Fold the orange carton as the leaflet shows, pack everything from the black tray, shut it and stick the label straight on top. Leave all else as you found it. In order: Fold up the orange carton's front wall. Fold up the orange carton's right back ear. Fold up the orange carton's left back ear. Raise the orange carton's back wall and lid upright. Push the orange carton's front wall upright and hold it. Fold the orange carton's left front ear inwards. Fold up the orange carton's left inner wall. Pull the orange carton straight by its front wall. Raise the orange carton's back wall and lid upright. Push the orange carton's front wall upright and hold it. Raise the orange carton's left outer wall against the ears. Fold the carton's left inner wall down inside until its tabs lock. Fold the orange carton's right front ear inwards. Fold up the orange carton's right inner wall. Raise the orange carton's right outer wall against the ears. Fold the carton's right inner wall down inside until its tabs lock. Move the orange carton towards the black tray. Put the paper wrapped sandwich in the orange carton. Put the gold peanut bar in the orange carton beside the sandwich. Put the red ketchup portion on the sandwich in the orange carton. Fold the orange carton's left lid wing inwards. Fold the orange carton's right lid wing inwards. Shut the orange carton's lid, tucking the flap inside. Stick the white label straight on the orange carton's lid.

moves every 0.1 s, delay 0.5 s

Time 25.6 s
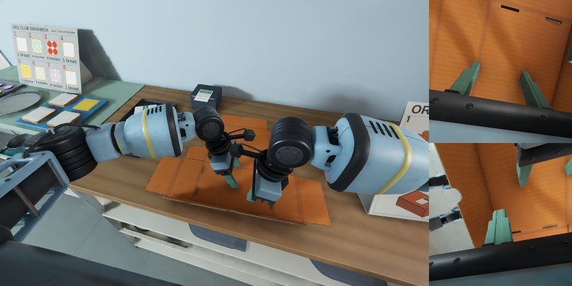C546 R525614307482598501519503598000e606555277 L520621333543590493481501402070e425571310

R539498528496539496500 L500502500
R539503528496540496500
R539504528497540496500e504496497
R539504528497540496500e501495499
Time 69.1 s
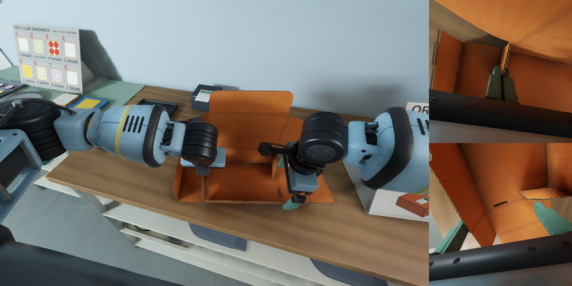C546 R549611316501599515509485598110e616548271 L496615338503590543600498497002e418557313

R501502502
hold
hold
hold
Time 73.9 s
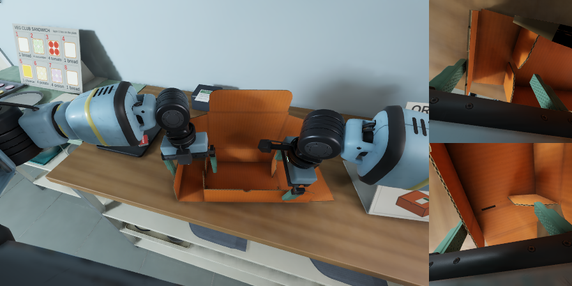C546 R550612323499597522500478597110e616549271 L488611329515599500599485500110e406557309

L500508502
L501507503499500500500
L504506505
L508505507
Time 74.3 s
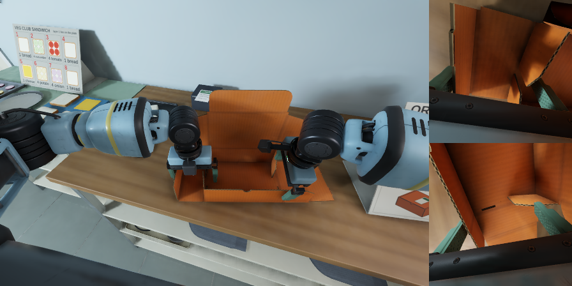C546 R550612324499597523500477597110e616549271 L488622330507600500600493500110e410561310

L511505507
L512505505
L511501504
L510497504500500498500
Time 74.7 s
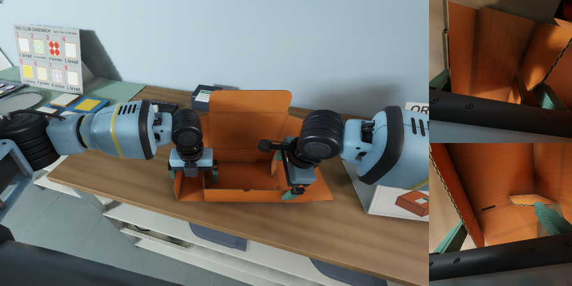C546 R550612324499597523500477597110e616549272 L488623330505600501600495500110e412562311

R502502502499500500500 L500502502500500500500
R501502501
hold
hold
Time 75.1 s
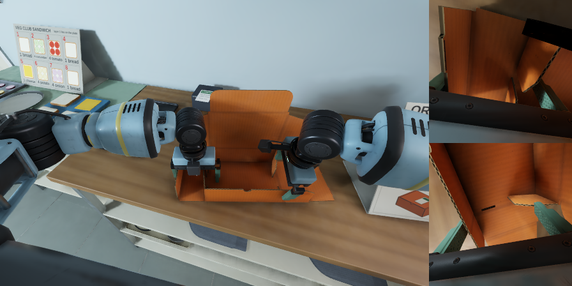C546 R550612324499597523501477597110e616549271 L491623331505600500600495501110e415562311

hold
hold
R500503499497500500496
R501502499493499500500 L498502501499500501500
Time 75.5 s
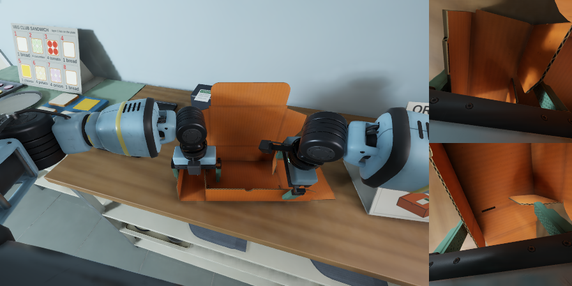C546 R550612324499597526501474597110e616549270 L490623330505600500600495501110e413562310

R501501500488498499496 L497502501
R500501500486499499500 L497502501500499501500
R500502500488500500500 L497502501
R500506500492500500500 L497502501
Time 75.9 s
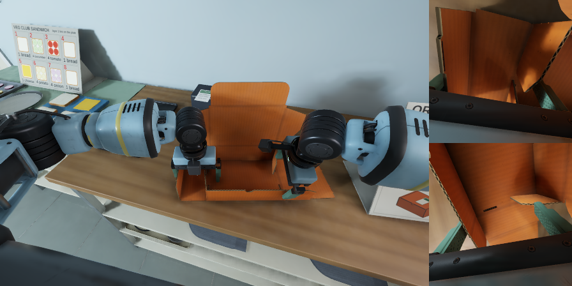C546 R550612324499597524500476597110e616549270 L490623330505600500600495501110e413562310

R501509499
R501512499497500500500
R501513499496500499500
R501513498
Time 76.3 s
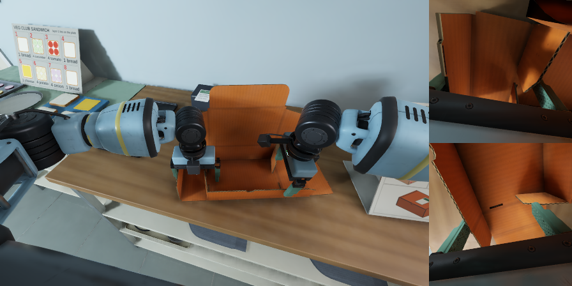C546 R550611324500599511498489599102e613548273 L489623331505600500600495501110e413562310

R501513498
R501513498495500500500
hold
hold
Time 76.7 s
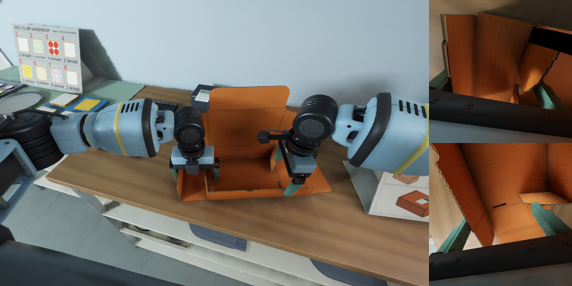C546 R550611324499600507498493600102e612549274 L489623331505600500600495502110e413562310

L501502503499497501500
L502502504499495501500
L503502504500496501500
L503502504
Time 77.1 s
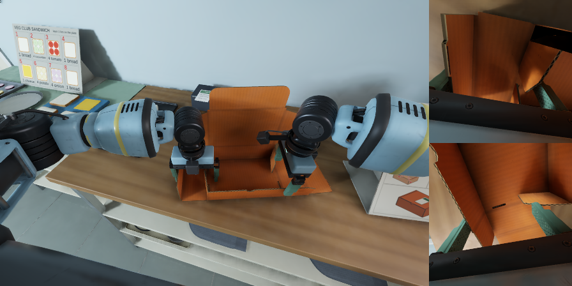C546 R550612324499600507499493600102e612549274 L489623331505600500600495502110e413562310

L504502503
hold
hold
L502502502
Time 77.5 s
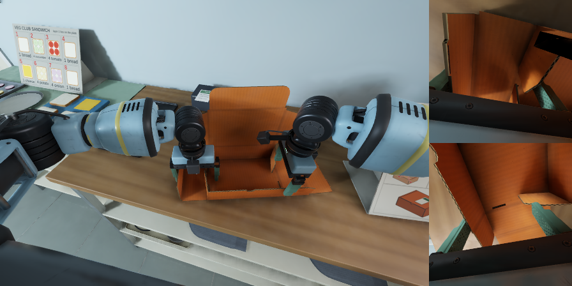C546 R550612325499600508499492600103e612549274 L489623331504600499600496505110e413562311

hold
hold
L502502502
L503502502
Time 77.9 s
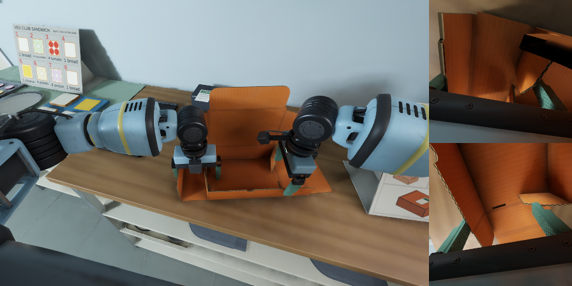C546 R550612324499600508499492600103e612549274 L490623332504600500600496507110e414562311

L503502502
L504502502
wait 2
L504500502500500499500
L504497502
L505493502500500497500
L505490502500500495500
L506486501500500493500
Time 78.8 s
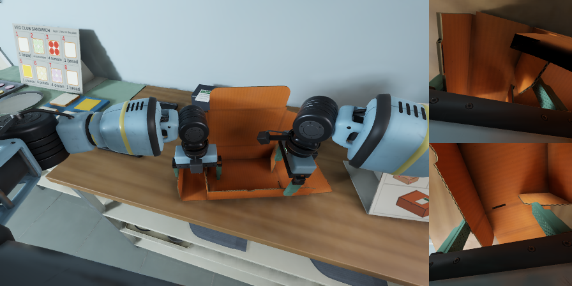C546 R550612324499600508499492600103e612549274 L491623332504600500600496507110e415562311

L508482501501501490500
L510479502501501487500
L513476502501500484500
L517476502501500482500e485497494
L520478502501500482500
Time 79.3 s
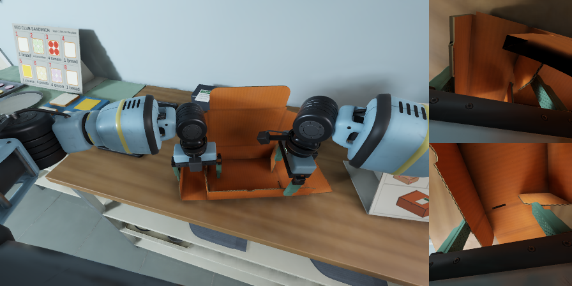C546 R550612324499600508499492600103e612549274 L491620332507600500599493508110e414561311

L522480502501500482500
L523484502501500480500
L524489502501501479500
L523494502501501480478
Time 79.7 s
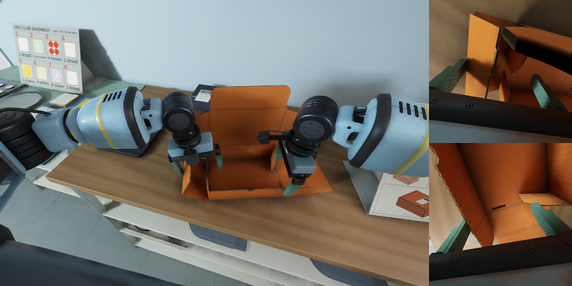C546 R550612325499600508499492600103e612549274 L493611332524597501597476507110e407560308

L514503504503500486500
L504511506506500492461
L496510508509501495500
L492505509511501497478
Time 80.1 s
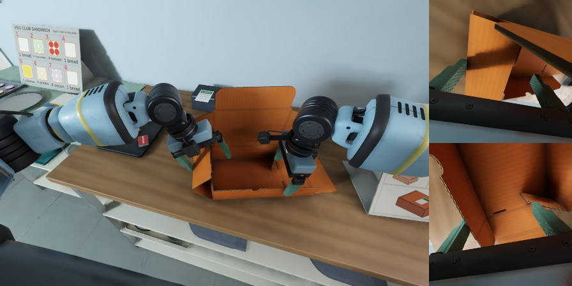C546 R551612325499600508499492600103e612549274 L500602333547588503588453507110e402561306

L492504508510500499500
L494505507509499500500
hold
L499501501501500500500
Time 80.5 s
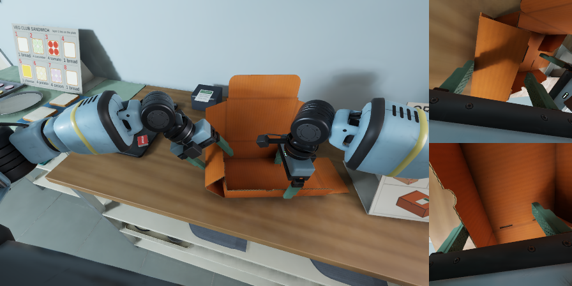C546 R550615323500600504499496600102e611550274 L504602334561579507579438503080e398566303

hold
hold
L500501500
hold
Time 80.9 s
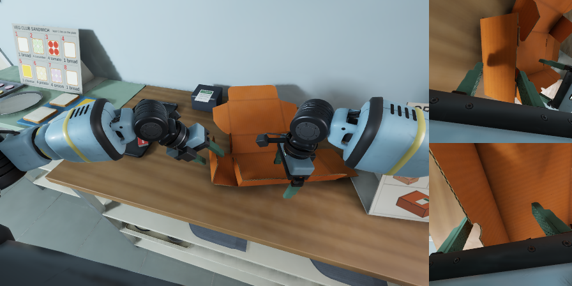C546 R550615323500600503498497600102e611550274 L501604338563575519577437493058e395567300

hold
L499500498
L499500497
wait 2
R512501499505499500460 L497495500
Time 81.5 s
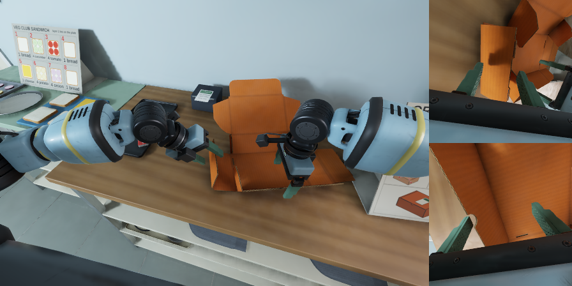C546 R550615323500600503498497600102e611550274 L500604338563575520577437493058e394567300

R523502497511498500460 L494487500
R528502495513497501460 L492477497e492486499
R528503495514497501460e530500471 L491469494
R527503496513497501473e527500470 L490465494
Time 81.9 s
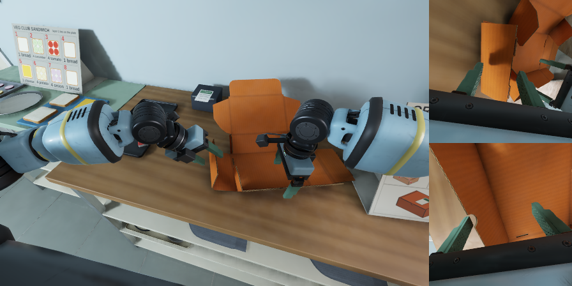C546 R550615323500600503498497600102e611550274 L500604337563575520577437493058e394567299

R525501496512497501500 L491467495
R520503495510498500500 L495481497
R513504495507499500500 L499495498
R506502498503499500500
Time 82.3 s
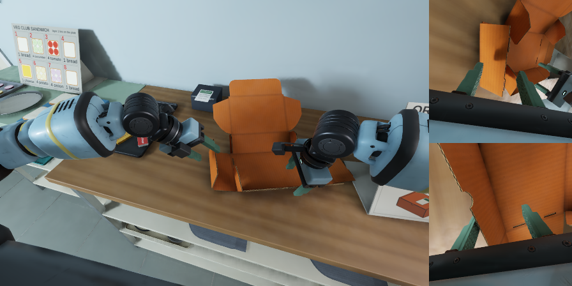C546 R560615322499598518495481598064e620550267 L497596336563575520577437493058e391564299

hold
R500500500500500500500
R500500500500500500460
R500500500500500500460
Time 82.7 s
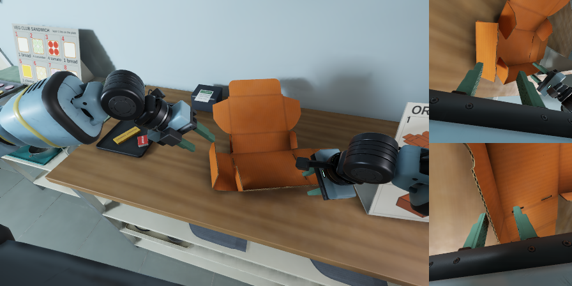C546 R570617320497594535492465593044e630551254 L494585334563575520577437493058e388558298

R500500500500500500462
hold
hold
hold
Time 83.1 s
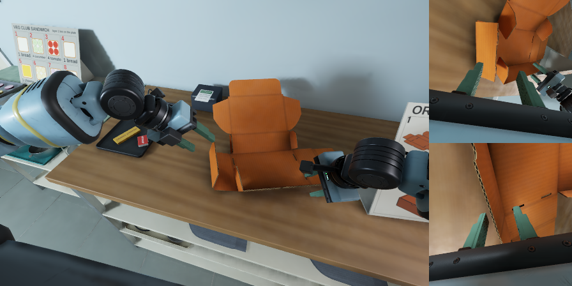C546 R571617320496593536491463593044e632552251 L494585334563575520577437493058e389558298

hold
hold
hold
hold
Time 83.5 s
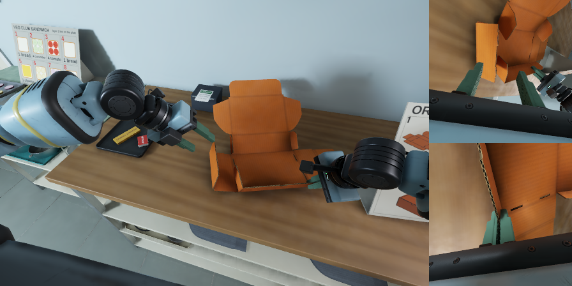C546 R571617320496593537491463593003e632552251 L494585334563575520577437492058e388558298

R499500499 L500499501
R499499498
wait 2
R498500499 L500501500500500502486
R494500497500501500500 L498503505501501508500
R488500494500503500500 L497504510501503514500
R481501490500504500500 L497505513501503517500
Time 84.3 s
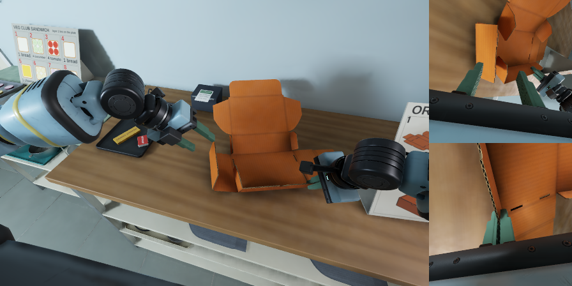C546 R570616319496593537491463593003e632552251 L494585334563575520577437493058e389558298

R476501487500505500500 L496505513501503518500
R472500484499505500500 L495504512501503518500
R468500483499506500500e483501522 L496503512502503518500
R467500483500507500500 L496504513502503518500
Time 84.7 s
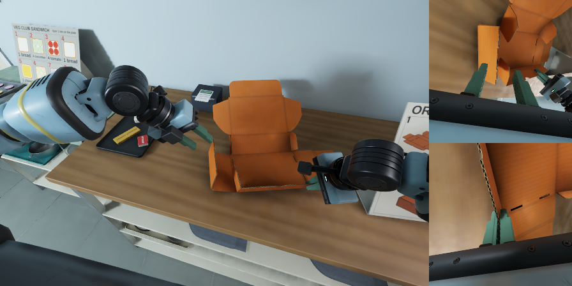C546 R569616318497593537493463593003e632552252 L494586336557580520582444491044e390557300

R467500483500506500500 L495504513501503518500
R468500483499506500500 L496502513501503518500e527485510
R468500484499506500500 L496502512501502517500e526486508
R472500486500505500500 L497501507501501510500
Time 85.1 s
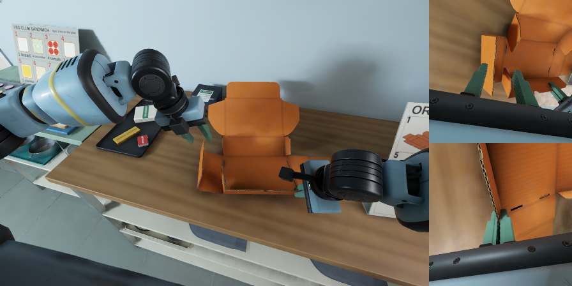C546 R557616312500593537501463593003e627553258 L492588341534592518594468486044e401552306

R475500488500504499500
R480500490499503500500
R486500493499502500500 L500500500500500500500
R493500496
